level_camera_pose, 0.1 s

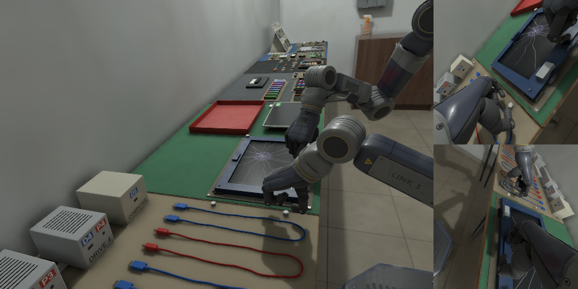R 221 421 736, 7 99 8, -68 10 -72, 18, tips 17 24 107, 17 71 108, 6 44 75, -10 40 66, -21 39 60. L 114 427 533, 0 100 0, 77 0 -64, 15, tips 17 -25 106, 17 -68 107, 7 -43 74, -10 -40 66, -21 -39 59. Base. Camera 444, -4 42 90, 100 10 0
R555605434507599508432510428018t500500500i500500500m500500500r500500500l500500500 L529607383500600500577500436015t500500500i500500500m500500500r500500500l500500500 B500500500

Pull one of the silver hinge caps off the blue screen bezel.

R555605434507599508432510428019t500499500l501500499 L531603387500600500579500439016l500500501
